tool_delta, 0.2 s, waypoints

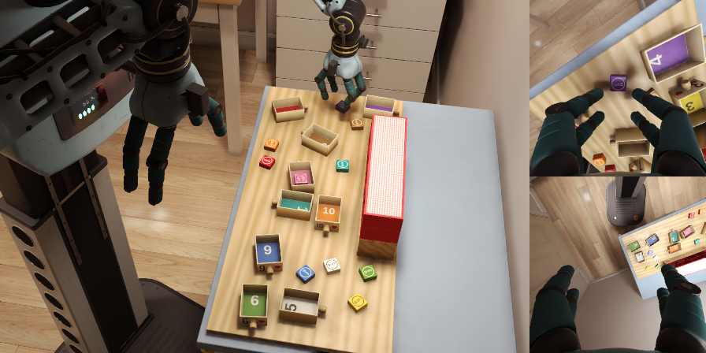R -111 561 542, 0 100 0, 53 0 85, 112, tips 19 -66 131, 19 66 131, -19 66 131, -19 -66 131. L 173 1003 1159, 0 100 0, 76 0 -66, 37, tips 19 26 131, 19 -27 131, -19 -27 131, -19 27 131. Base. Camera 1873, 0 74 67, 100 1 0

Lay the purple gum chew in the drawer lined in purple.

R500500500500500500500 L500500500500501500501t500500499i500500500m500500500r500500500 B500500500
